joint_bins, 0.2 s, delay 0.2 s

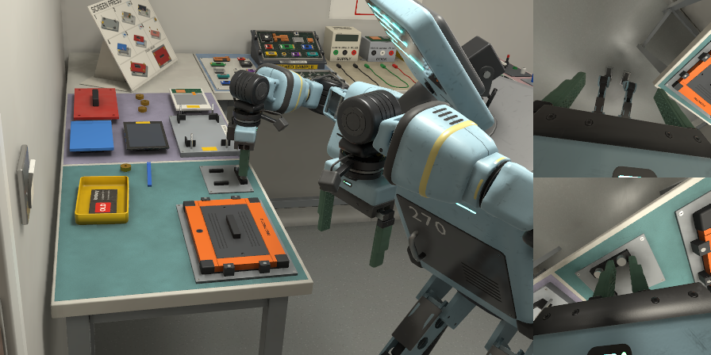R joints -41 61 88 133 92 -105 -126, 242 -514 41, 0 0 -100, 64 77 0, 22. L joints 147 19 -87 100 -64 97 -97, 431 34 192, 0 0 -100, 0 -100 0, 110. Torso joints 338. Base. Camera 1082 621 713, -56 -70 -44, -80 59 8

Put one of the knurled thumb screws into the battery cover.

128 127 126 128 126 130 127 51 128 128 128 128 128 128 128 255 128 128 128 128
